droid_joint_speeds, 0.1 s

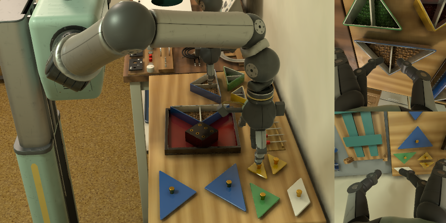R joints -34 134 29 103 -68 32 43, 513 -385 254, 0 0 -100, 0 100 0, 40, tips 0 -30 145, 23 100 131, 0 28 146, -23 100 131. L joints 112 46 -132 114 -69 -1 -117, 466 318 64, 0 17 -99, 0 -99 -17, 29, tips 0 24 145, 23 -101 131, 0 -22 147, -23 -103 129. Torso joints 768. Camera 306 -1386 1036, 0 84 -55, 100 -3 -4

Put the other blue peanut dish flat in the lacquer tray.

[0.00, 0.00, 0.00, 0.00, 0.00, 0.00, 0.00, 0.68, 0.000, 0.000, 0.000, 0.000, 0.000, 0.000, 0.000, 0.000, 0.000, 0.000, 0.000, 0.000, -0.04, 0.01, -0.01, -0.02, 0.03, -0.03, -0.03, 0.81, 0.000, -0.042, 0.001, 0.000, 0.000, 0.000, 0.000, 0.043, 0.000, 0.000, 0.000, 0.000, 0.000]
